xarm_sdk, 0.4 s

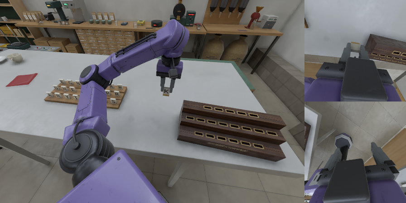R 431 -520 1386, 0 0 -100, -17 -99 0, 94. L 433 292 1229, 0 1 -100, 55 -84 -1, 29. Base. Head 45 46. Camera 107 57 1554, 49 49 -72, 71 -71 0
right.set_servo_cartesian([430.5, -519.5, 1385.6, -180.0, -0.1, -9.6])
right.set_gripper_position(850)
left.set_servo_cartesian([433.1, 292.2, 1228.6, -179.5, -0.1, 33.4])
left.set_gripper_position(259)
base.move(0.0, 0.0, 0.0)
head.move(45.1, 46.0)

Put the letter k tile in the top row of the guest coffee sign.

right.set_servo_cartesian([430.6, -519.7, 1385.9, -179.9, 0.0, -9.6])
left.set_servo_cartesian([484.9, 195.1, 1240.5, -180.0, -0.2, 32.9])
left.set_gripper_position(126)
base.move(-0.1, 0.0, 0.0)
head.move(45.0, 45.9)
